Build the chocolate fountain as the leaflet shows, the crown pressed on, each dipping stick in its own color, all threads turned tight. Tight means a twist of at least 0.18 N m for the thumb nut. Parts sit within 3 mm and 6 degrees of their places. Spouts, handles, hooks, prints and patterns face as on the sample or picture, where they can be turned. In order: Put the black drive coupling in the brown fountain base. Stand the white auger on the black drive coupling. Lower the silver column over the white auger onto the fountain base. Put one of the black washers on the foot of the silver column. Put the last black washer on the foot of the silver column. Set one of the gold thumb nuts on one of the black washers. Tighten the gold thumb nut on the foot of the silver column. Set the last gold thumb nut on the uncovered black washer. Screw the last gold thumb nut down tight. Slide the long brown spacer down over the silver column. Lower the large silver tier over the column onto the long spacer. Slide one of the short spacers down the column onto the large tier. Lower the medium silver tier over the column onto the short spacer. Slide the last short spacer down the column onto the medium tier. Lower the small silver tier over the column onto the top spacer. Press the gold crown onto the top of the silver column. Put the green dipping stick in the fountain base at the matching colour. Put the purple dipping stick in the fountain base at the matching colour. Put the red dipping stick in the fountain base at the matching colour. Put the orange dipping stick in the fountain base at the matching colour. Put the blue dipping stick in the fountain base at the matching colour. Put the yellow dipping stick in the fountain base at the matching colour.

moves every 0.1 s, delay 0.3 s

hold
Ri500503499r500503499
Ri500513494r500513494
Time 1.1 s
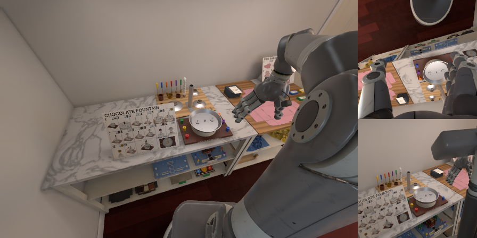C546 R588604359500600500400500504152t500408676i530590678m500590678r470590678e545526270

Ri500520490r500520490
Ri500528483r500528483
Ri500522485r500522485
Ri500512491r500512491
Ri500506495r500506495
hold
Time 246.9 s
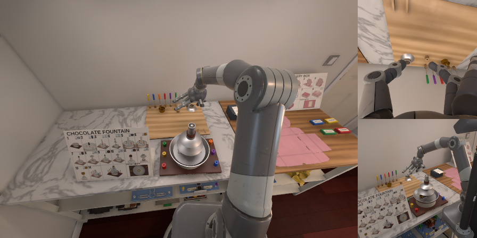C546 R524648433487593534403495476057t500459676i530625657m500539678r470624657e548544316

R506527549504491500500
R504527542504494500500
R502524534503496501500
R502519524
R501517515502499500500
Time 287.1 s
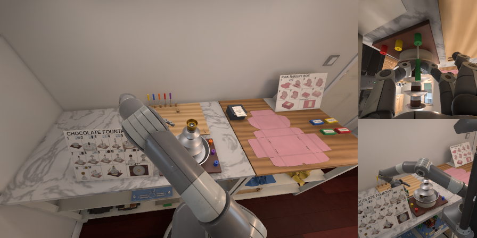C546 R474664375562575477538497592010t500484676i530594676m500517678r470594677e476572312

R490487503i500517491r500523486
R485481505i500516489r500519487
R483477508i500515489r500512491
R487478516500498503500i500511491r500507494
R493482524500495508500i500507494
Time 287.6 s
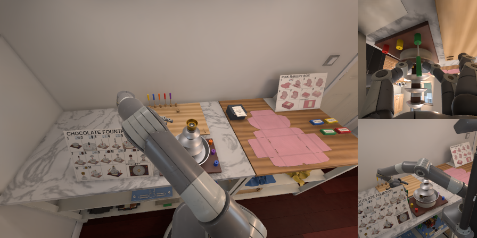C546 R471660377561576477538496592024t500476676i530608669m500523678r470611668e475573312

R501486531499490514500i500502498r500502498
R507488536499484518500r500504496
R510491536498480520500i500503497
R511494534498477520500i500505496
R510496531499475517500
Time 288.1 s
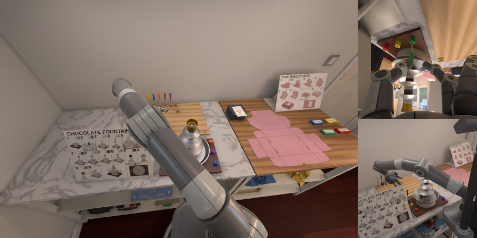C546 R465650387554582482530501595025t500475676i530620661m500523678r470621660e479574317

R509496528499475515500
R509497526499475513500i500503497
R509499525500474511500
R509499524501474508500
R508498523501474507500i500503497
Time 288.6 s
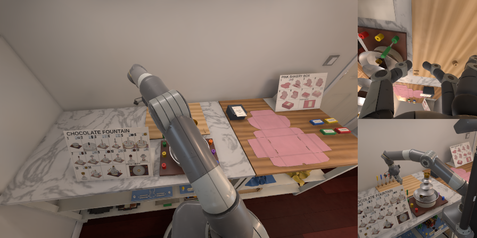C546 R470647406529596496485509598025t500475676i530623658m500523678r470622660e494564322

R508499523501474506500
R509500523502474505500
R508500522503474504500
R508500522504475503500
R509500522505475503500
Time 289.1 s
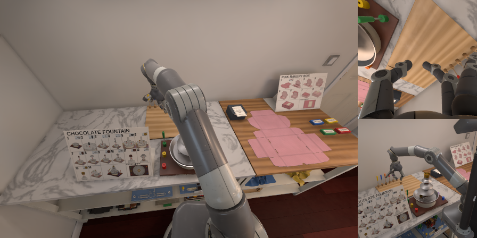C546 R474646420513599506438504578025t500475676i530622659m500523678r470622660e504562326

R509501522506474502500
R509500522508474502500
R508501522509474502500
R509501524511475502500
R509502525512475502500
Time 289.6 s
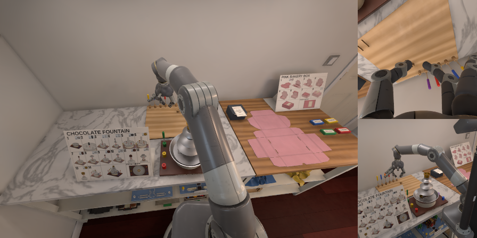C546 R479646432502599517408495538025t500475676i530622659m500523678r470622660e513562330

R509503526514475502500
R510503528516476502500
R511504531518476502500
R511507533518478502500
R510509534516482502500
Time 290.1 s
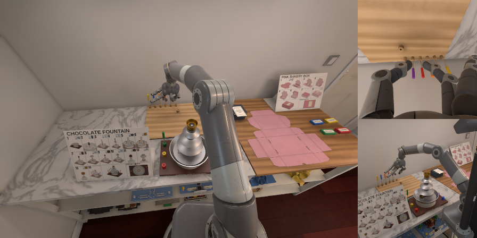C546 R483647446486593534401490488025t500475676i530622659m500523678r470622660e526561332

R507510533514487501500
R504511527510492501500
R500511519505496501500
R498510513
R497508508501500501500
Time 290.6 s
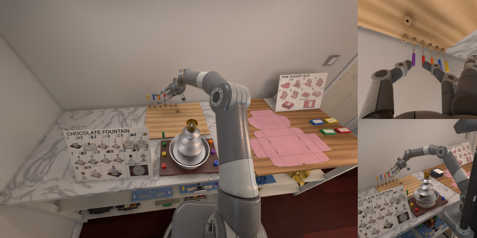C546 R488651465468579552413498450025t500475676i530622659m500523678r470622660e541568339

R497506504
R499504502
R499502501
hold
hold
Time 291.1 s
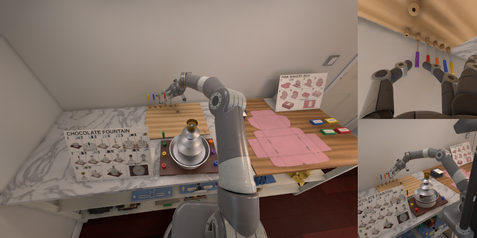C546 R487656472465577554415500447025t500475676i530622659m500523678r470622660e542576344

hold
hold
R499503502
R497506504500500499500
R495511508
R494514510
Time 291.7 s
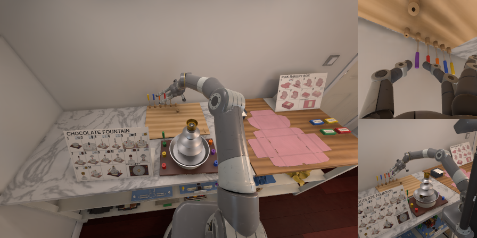C546 R487656472465576554415500447025t500475676i530622659m500523678r470622660e541577344

R494515510
R495512508
R496508505
R497505504
R498504503
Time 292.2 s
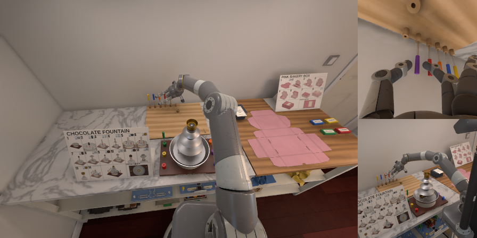C546 R484662476466577554415500447025t500475676i530622659m500523678r470622660e538585348

R499503502
R500501501
R500501501
hold
hold
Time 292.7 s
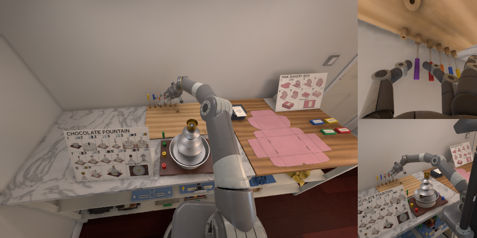C546 R483666479466577554415500447025t500475676i530622659m500523678r470622660e536589349

hold
Rt500504500i500502498m500496500r500503497
Rt500505500m500495500
hold
Rt500505500i500503497m500495500
Rt500505500m500495500
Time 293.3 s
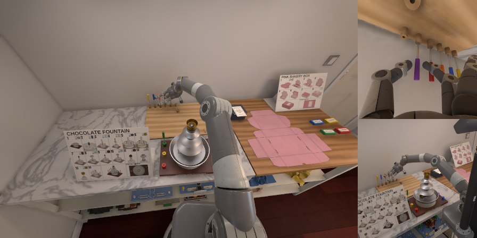C546 R483666479466577554415500447024t500475676i530622659m500523678r470621660e535590350

Rt500505500m500495500
Rt500505500m500495500
Rt500502499m500496498
Rt500505498i500501499m500490496r500501499
Rt500508496i500496503m500485493r500496503
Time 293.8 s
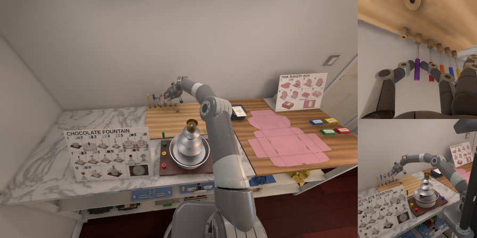C546 R483666479466577554415500447011t500482676i530621660m500516678r470621661e536590350

R500499500i500493505r500493505
R500496500t500509496i500493505m500485494r500493505
R500493500i500496503r500496503
R500487500i500499500
R500480499i500501499r500501499
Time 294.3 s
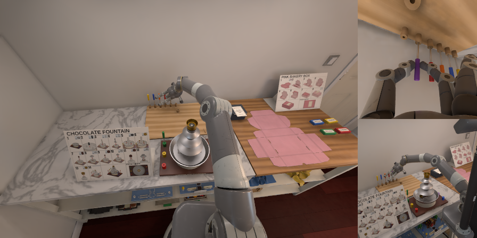C546 R483666479466577554415500447008t500483675i530614666m500515678r470614666e536590350

R502474496
R505470491499501500500
R512468482496504502500
R517468472492508504500
R522470464487514506500
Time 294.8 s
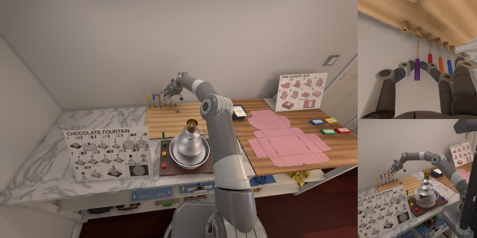C546 R483657478466577555415500447008t500483675i530604673m500515678r470606672e536585348

R525473459483520507500
R525477458479524507500
R524480460477527507500
R522484463478529506500
R521487465478530504500
